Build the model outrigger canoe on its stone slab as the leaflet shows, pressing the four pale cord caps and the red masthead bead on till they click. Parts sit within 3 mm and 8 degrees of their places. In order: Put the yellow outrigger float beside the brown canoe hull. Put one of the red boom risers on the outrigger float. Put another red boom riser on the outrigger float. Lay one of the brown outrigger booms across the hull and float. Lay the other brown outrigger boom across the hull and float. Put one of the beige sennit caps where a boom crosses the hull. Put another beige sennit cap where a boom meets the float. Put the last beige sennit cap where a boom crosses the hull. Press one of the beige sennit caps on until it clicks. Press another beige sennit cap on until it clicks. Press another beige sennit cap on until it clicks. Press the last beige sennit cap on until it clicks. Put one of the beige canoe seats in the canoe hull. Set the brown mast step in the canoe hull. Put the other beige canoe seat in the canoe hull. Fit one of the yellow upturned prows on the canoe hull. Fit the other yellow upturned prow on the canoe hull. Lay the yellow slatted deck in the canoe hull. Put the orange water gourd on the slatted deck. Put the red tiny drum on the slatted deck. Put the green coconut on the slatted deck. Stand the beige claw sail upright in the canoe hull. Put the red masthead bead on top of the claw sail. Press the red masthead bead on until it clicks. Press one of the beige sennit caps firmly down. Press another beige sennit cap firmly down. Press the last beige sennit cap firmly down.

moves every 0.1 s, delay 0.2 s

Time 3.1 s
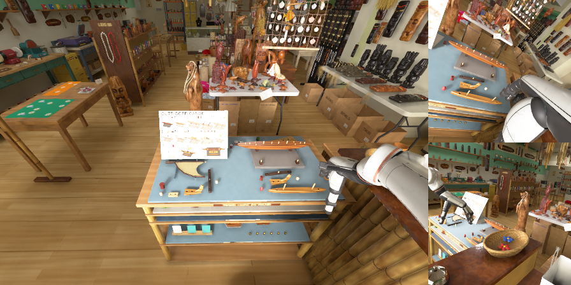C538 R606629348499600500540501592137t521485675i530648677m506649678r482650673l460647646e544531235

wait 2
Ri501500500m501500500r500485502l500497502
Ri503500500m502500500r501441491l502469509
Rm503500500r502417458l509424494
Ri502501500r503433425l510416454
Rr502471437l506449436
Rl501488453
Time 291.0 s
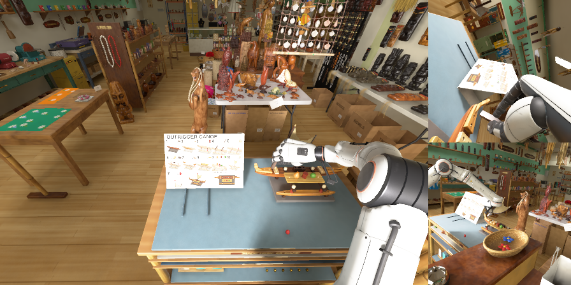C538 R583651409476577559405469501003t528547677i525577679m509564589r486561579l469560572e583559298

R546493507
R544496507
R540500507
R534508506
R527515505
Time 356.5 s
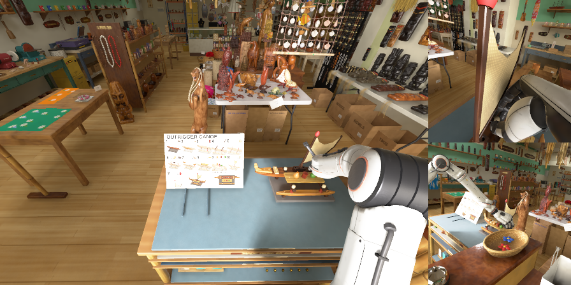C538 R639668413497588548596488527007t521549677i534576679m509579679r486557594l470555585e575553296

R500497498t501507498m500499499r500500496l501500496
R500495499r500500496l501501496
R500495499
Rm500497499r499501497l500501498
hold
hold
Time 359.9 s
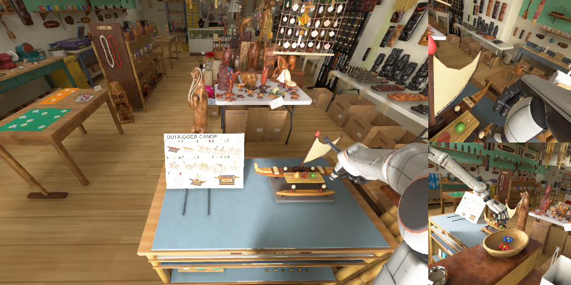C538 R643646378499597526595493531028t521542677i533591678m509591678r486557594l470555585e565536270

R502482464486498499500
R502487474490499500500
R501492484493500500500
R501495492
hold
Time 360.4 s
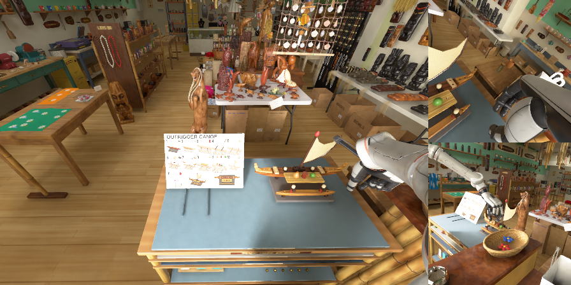C538 R644636357500600503594499534028t521542677i533591678m509591678r486557594l470555585e560533260

hold
hold
hold
hold
hold
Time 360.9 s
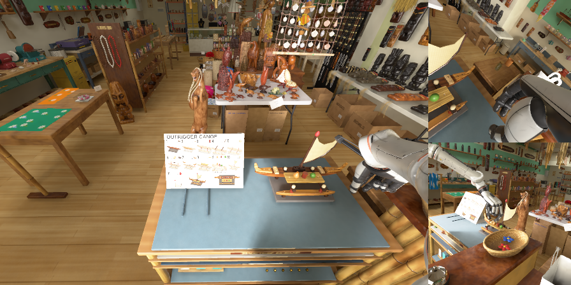C538 R644635355500600500594500533028t521542677i533591678m509591678r486557594l470555585e560533260

hold
hold
hold
hold
hold
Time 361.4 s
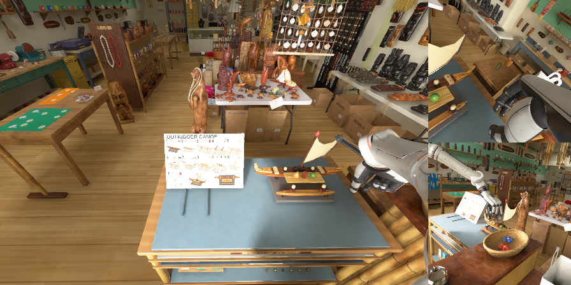C538 R644635355500600500594500534028t521542677i533591678m509591678r486557594l470555585e560533260

hold
hold
hold
hold
hold
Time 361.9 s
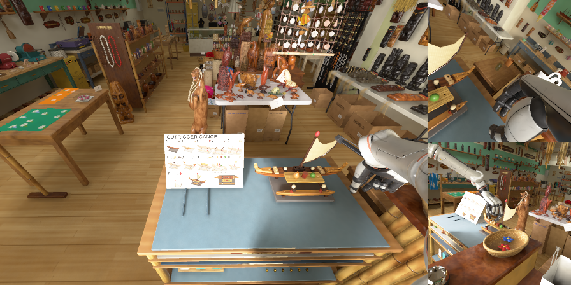C538 R644635355500600500594500534028t521542677i533591678m509591678r486557594l470555585e560533260

done
